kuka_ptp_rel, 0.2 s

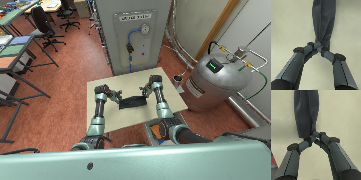R joints 22 -10 73 4 -88 -7, 567 -108 885, 13 23 -96, 97 16 17, 0, tips 0 -8 145, 12 0 147, -12 1 147. L joints 11 -7 87 14 -85 8, 529 109 884, 22 -36 -91, -97 -16 -17, 0, tips 0 11 145, 12 5 145, -12 0 147. Torso joints 841. Base. Head -3 55. Camera 126 -4 1591, 57 -3 -82, -5 -100 0

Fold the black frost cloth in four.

R: PTP_REL {A1 -1.55, A2 0.14, A3 5.92, A4 1.22, A5 -4.32, A6 0.22}
L: PTP_REL {A1 -1.25, A2 0.41, A3 4.87, A4 2.34, A5 -3.35, A6 0.62}
